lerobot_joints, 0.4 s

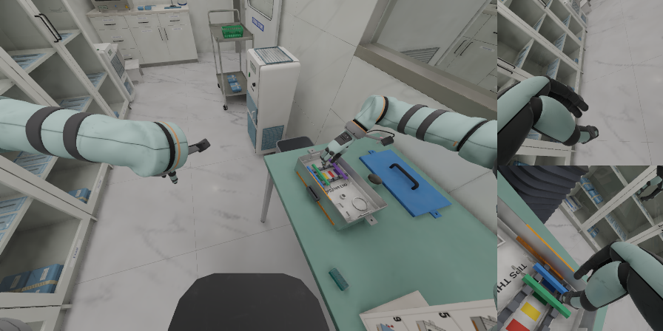R joints 79 66 -82 72 -72 91 55, 512 -280 132, 0 0 -100, -35 94 0, 13, tips 12 21 105, 13 57 105, 6 37 62. L joints 95 65 -79 139 129 -142 -163, 387 204 227, 0 0 -100, -64 -76 0, 24, tips 12 -21 105, 18 -57 105, 4 -57 105. Torso joints 241. Base. Head 0 44. Camera 141 0 580, 62 0 -78, 0 -100 0
{"right_j1.pos": 79.2, "right_j2.pos": 65.7, "right_j3.pos": -82.2, "right_j4.pos": 72.2, "right_j5.pos": -72.3, "right_j6.pos": 90.8, "right_j7.pos": 54.6, "right_grip.pos": 16, "right_thumb_x.pos": 12.2, "right_thumb_y.pos": 21.3, "right_thumb_z.pos": 105.0, "right_index_x.pos": 12.8, "right_index_y.pos": 56.8, "right_index_z.pos": 105.4, "right_middle_x.pos": 5.7, "right_middle_y.pos": 36.5, "right_middle_z.pos": 62.5, "left_j1.pos": 95.4, "left_j2.pos": 65.1, "left_j3.pos": -78.9, "left_j4.pos": 139.0, "left_j5.pos": 128.9, "left_j6.pos": -142.0, "left_j7.pos": -163.1, "left_grip.pos": 29, "left_thumb_x.pos": 12.2, "left_thumb_y.pos": -21.3, "left_thumb_z.pos": 104.9, "left_index_x.pos": 18.0, "left_index_y.pos": -57.4, "left_index_z.pos": 105.0, "left_middle_x.pos": 3.6, "left_middle_y.pos": -57.4, "left_middle_z.pos": 105.1, "t1.pos": 240.9, "forward.pos": 0.0, "left.pos": 0.0, "turn_left.pos": 0.0, "pan.pos": 0.1, "tilt.pos": 44.1}

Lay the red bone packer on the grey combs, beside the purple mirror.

{"right_j1.pos": 79.0, "right_j2.pos": 66.2, "right_j3.pos": -82.0, "right_j4.pos": 72.8, "right_j5.pos": -72.0, "right_j6.pos": 90.7, "right_j7.pos": 54.5, "right_grip.pos": 16, "right_thumb_x.pos": 12.4, "right_thumb_y.pos": 21.2, "right_thumb_z.pos": 104.9, "right_index_x.pos": 12.8, "right_index_y.pos": 56.9, "right_index_z.pos": 105.4, "right_middle_x.pos": 5.6, "right_middle_y.pos": 36.5, "right_middle_z.pos": 62.5, "left_j1.pos": 96.2, "left_j2.pos": 64.9, "left_j3.pos": -79.4, "left_j4.pos": 139.5, "left_j5.pos": 129.5, "left_j6.pos": -142.1, "left_j7.pos": -162.2, "left_grip.pos": 29, "left_thumb_x.pos": 12.3, "left_thumb_y.pos": -21.4, "left_thumb_z.pos": 104.9, "left_index_x.pos": 17.9, "left_index_y.pos": -57.5, "left_index_z.pos": 105.0, "left_middle_x.pos": 3.6, "left_middle_y.pos": -57.4, "left_middle_z.pos": 105.3, "t1.pos": 240.8, "forward.pos": -4.9, "left.pos": -2.6, "turn_left.pos": -0.7, "pan.pos": 0.1, "tilt.pos": 44.0}
